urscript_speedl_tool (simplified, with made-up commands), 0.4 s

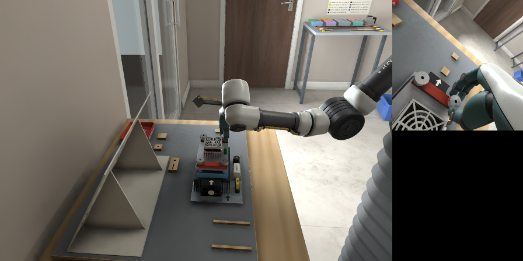R 85 514 809, 0 100 0, 2 0 100, 15, tips 13 31 124, 24 61 125, 6 61 125, -10 41 56, -22 42 51. Base. Camera 1466, -1 52 85, 100 2 0

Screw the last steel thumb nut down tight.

speedl(in_tool([-0.001, 0.000, 0.000, 0.00, 0.00, -0.01]), a=5)
rq_move(254)
set_thumb([-0.010, -0.025, 0.009])
set_index([0.002, 0.014, 0.004])
set_middle([0.000, 0.008, 0.004])
set_ring([-0.001, 0.003, -0.001])
set_little([0.000, 0.000, 0.000])
set_base([0.000, 0.000, 0.000])
